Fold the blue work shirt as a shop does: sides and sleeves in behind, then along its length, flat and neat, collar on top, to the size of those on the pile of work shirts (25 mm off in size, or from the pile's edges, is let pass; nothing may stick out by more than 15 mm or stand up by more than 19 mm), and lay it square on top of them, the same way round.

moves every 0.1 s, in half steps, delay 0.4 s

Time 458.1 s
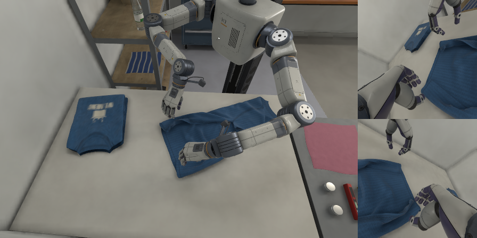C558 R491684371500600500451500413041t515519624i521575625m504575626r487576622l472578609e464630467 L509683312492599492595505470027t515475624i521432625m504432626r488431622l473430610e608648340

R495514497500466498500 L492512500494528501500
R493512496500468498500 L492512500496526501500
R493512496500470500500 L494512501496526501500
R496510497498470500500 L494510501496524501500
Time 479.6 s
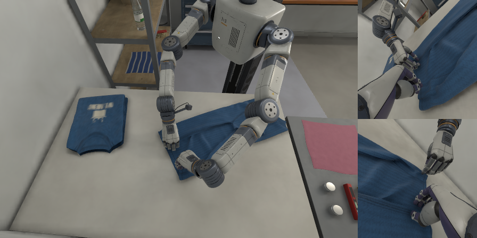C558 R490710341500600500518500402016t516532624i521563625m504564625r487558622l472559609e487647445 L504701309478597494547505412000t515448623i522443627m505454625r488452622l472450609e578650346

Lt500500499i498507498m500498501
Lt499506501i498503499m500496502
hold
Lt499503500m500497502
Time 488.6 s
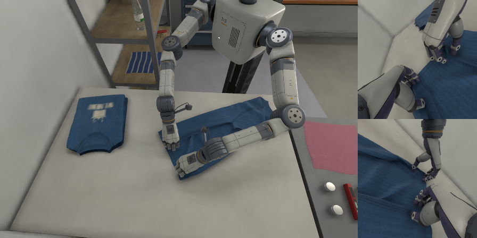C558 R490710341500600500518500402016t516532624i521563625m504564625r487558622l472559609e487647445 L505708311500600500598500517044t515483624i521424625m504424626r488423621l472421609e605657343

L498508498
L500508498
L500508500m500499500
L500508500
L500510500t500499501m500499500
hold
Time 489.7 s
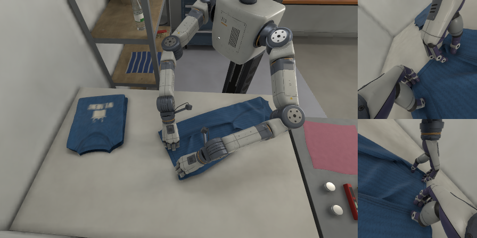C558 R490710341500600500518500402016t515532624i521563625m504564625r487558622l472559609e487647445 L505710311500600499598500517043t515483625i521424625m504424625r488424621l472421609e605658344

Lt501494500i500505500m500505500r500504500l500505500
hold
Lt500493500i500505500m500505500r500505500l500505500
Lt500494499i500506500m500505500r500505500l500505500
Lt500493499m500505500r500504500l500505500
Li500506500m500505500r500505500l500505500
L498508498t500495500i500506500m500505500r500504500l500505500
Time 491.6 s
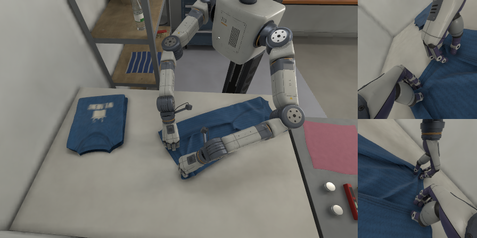C558 R490710341500600500518500402016t515532624i521563625m504564625r487558622l472559609e487647445 L505709311500600499598500517010t515470625i521446627m504444626r488443621l472445609e605658343

Lt502478493i499510496m500505497
Lt504463485i498518492m501509495
Lt505457479i497521489m501511494
hold
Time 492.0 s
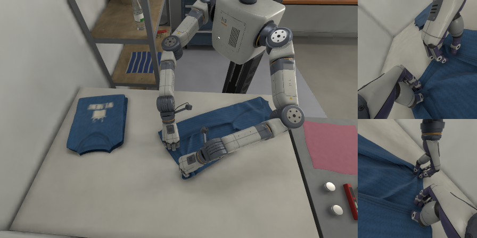C558 R490710341500600500518500402016t515532624i521563625m504564625r487558622l472559609e487647445 L505709311500600499598500517007t515472625i521451625m504449626r487450622l472451609e605658344

Lt505459479i497522488m501511494
Lt505459479
hold
Lt505459479m502512494
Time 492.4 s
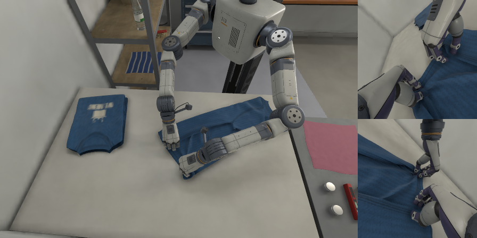C558 R490710341500600500518500402016t515532624i521563625m504564625r487558622l472559609e487647445 L505710311500600500598500517001t515467624i521452625m503450625r487453622l472451609e605658344

hold
hold
hold
hold
hold
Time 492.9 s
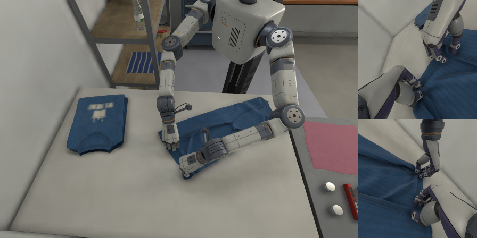C558 R490710341500600500518500402016t515532624i521563625m504564625r487558622l472559609e487647445 L505710311500600499598500517001t516467624i522451625m506450625r487453622l472451609e605658344

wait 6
L498502498
L498502500
L496500501
R498508502 L496494501
L494486501502500500500
L491480502
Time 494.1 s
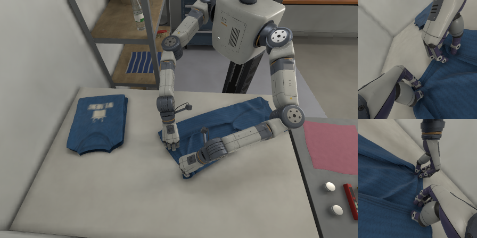C558 R490710341500600500518500402016t515532624i521563625m504564625r487558622l472559609e487647445 L505709311500600500598500517001t516466624i522451625m508450625r487453622l472451609e605657343

R498506502 L491476502
L492478500
L492480500
L494484501500500498500
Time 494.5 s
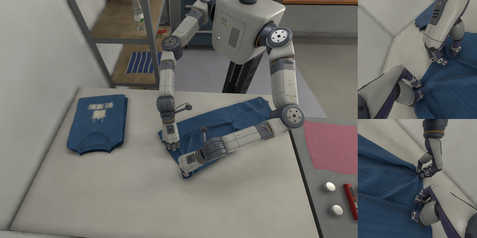C558 R490710341500600500518500402016t515532624i521563625m504564625r487558622l472559609e487647445 L504707311500600500598500517001t516466624i522451625m508450625r487453622l472451609e604657343

L494488501
L496494499
hold
hold
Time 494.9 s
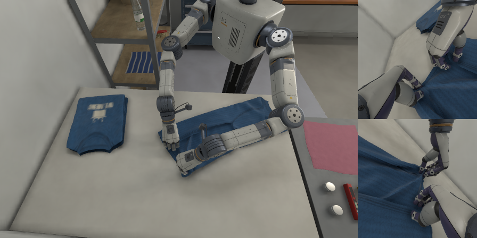C558 R490710341500600500518500402016t515532624i521563625m504564625r487558622l472559609e487647445 L503702312500600500598500517001t516466624i522451625m508450625r487453622l472451609e603656343

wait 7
L500500500
L500496498
L502492498
L503490496
L503490496
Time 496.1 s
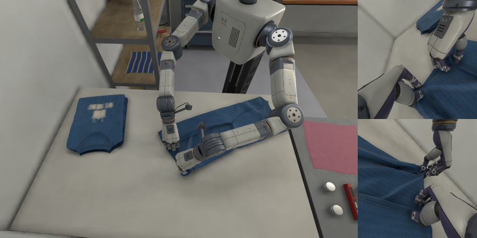C558 R490710341500600500518500402016t515532624i521563625m504564625r487558622l472559609e487647445 L502701312501600500598499517001t516466624i522451625m508450625r487453622l472451609e602655343

Ri500499500 L501490496
L500490498
L503488496500500502500
Rr500499500 L505488497
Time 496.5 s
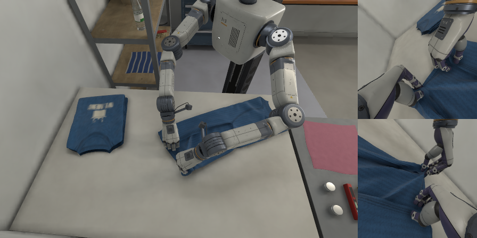C558 R490710341500600500518500402016t515532624i521563625m504564625r487558622l472559609e487647445 L503699312501600501598499518001t516466624i522451625m508450625r487453622l472451609e603654342

L503490496
L503490496
L503490496
L503492496
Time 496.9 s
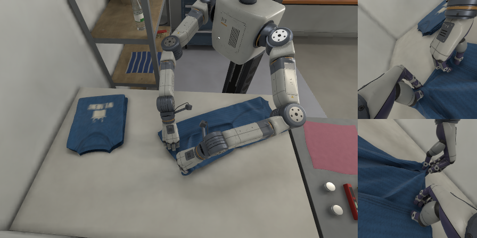C558 R490710341500600500518499402016t515532624i521563625m504564625r487558622l472559609e487647445 L503697311500600500598500517001t517466624i522451625m508450625r487453622l472451609e604653342

hold
hold
hold
hold
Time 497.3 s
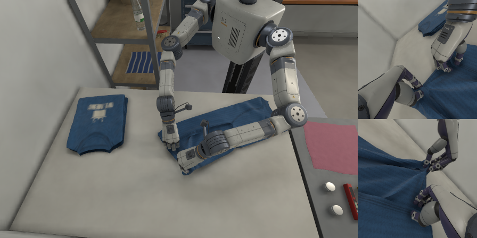C558 R490710341500600499518499402016t516532624i521562625m504564625r487557622l472559609e487647445 L504695311500600500598500517001t517466624i522450625m508450625r487453622l472451609e604653342

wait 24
Lt503462481i496523488m497512494
Lt502470487i497519491m496509495
Lt501477492i498514494m498508497
Lt501482494i498512495m501507497
Lt500484496i496510496m501506498
Lt500486497i495508497
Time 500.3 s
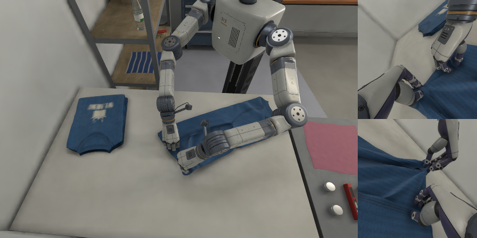C558 R490710341500600499518499402016t516532624i521562625m504564625r487557622l472559609e487647445 L504695311500600500598500518001t516466624i522450626m505449626r487453622l472451609e604653342

Lt500488497m500505498
Lt500489497i499508497m501504498
hold
Lt500490497
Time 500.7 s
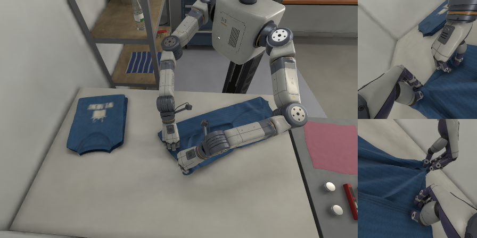C558 R490710341500600499518499402016t516532624i521562625m504564625r487557622l472559609e487647445 L504695311500600500598500518002t516467625i521449626m504450626r487453622l472451609e604653342

Li499506498
Lt500490497
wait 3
Lt500491498i500506498m500503499
hold
Lt500492498
Li499505498
L501496496t499492498
L501492496
L501490494t499492498m500502499
L501490494
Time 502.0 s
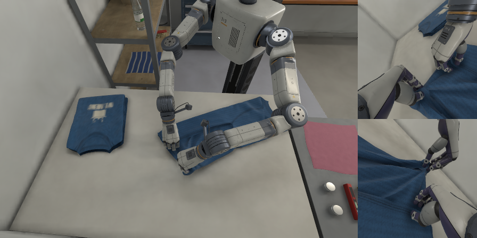C558 R490710341500600500518499402016t516532624i521562625m504564625r487557622l472559609e487647445 L504695311500600500598500518003t516469625i522450626m504451626r487453622l472451609e604653342

L501492494
L501492494
L501490494i500503499
L501492494
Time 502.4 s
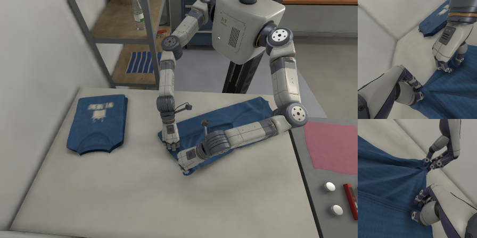C558 R490710341500600499518499402016t516532624i521562625m504564625r487557622l472559609e487647445 L504693310500600500598500517003t516469625i521451625m504451626r487453622l472451609e604652342

L501496496t499492498
hold
hold
hold
